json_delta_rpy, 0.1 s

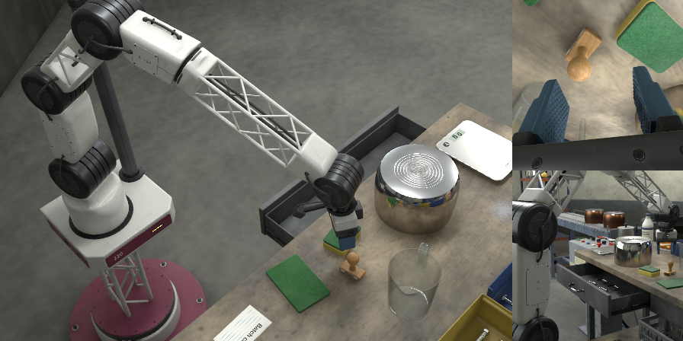R 822 281 1031, 7 5 -100, -83 56 -3, 62. Camera 1439 -471 2256, -54 44 -72, 68 73 -7

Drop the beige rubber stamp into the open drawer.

{"arm": {"position": {"x": 5.8, "y": -4.9, "z": -1.2}, "rotation": {"roll": -0.1, "pitch": 0.2, "yaw": 0.0}}}
